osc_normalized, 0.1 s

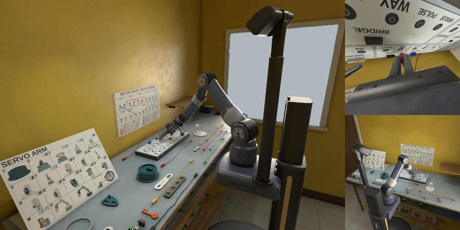R 644 -70 64, 64 43 -63, -55 83 0, 11. Base. Camera -106 1036 606, 49 -83 -27, -87 -50 -3

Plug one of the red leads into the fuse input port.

[0.001, 0.001, -0.016, 0.000, 0.000, 0.000, 1.00, 0.000, 0.000, 0.000]
